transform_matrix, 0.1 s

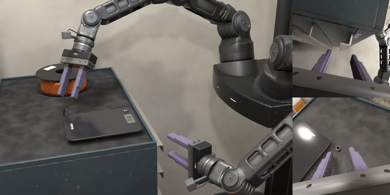R 759 28 171, 41 46 -79, 74 -67 -1, 42. L 480 271 62, 34 -94 -4, 1 -4 100, 50. Camera 815 1257 665, -23 -89 -39, -97 26 -2
right matrix: 0.535 0.740 0.408 0.759 0.576 -0.673 0.464 0.028 0.618 -0.013 -0.786 0.171; gripper: 0.042
left matrix: 0.941 0.009 0.339 0.480 0.339 -0.044 -0.940 0.271 0.007 0.999 -0.044 0.062; gripper: 0.050

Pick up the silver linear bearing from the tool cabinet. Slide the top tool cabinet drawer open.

right matrix: 0.504 0.759 0.413 0.762 0.582 -0.652 0.486 0.030 0.638 -0.004 -0.770 0.171
left matrix: 0.938 0.005 0.347 0.481 0.347 0.001 -0.938 0.272 -0.005 1.000 -0.001 0.059
